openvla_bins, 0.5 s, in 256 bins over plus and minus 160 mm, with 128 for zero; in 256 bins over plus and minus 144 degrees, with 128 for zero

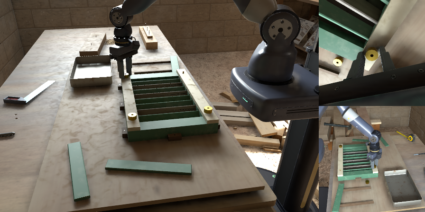R -134 -128 1113, 1 88 48, -57 40 -72, 33. Base. Camera 520, 0 -88 -48

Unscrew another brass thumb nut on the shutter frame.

127 128 128 128 174 154 77 128 128 128
